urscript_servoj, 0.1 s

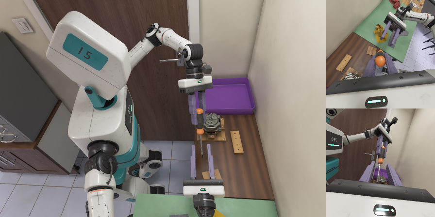R joints 36 83 -43 106 1 62 -103, 415 -208 288, 14 99 9, 99 -15 8, 45. L joints 120 18 -94 85 -44 65 6, 427 -103 322, -5 -61 -79, -85 -40 36, 31. Torso joints 279. Base. Camera 347 -581 970, -6 66 -75, 99 -8 -15
servoj([0.6278, 1.4546, -0.7431, 1.8469, 0.0256, 1.0834, -1.7950]) # right
rq_move(166) # right
servoj([2.0980, 0.3193, -1.6370, 1.4754, -0.7657, 1.1386, 0.0999]) # left
rq_move(193) # left
set_torso([0.279])
set_base([0.000, 0.000, 0.0000])

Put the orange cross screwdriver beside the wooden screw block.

servoj([0.6263, 1.4556, -0.7435, 1.8475, 0.0268, 1.0836, -1.7985]) # right
servoj([2.1572, 0.3100, -1.7182, 1.4721, -0.6849, 1.1044, 0.4708]) # left
rq_move(255) # left
set_base([0.000, 0.000, 0.0001])
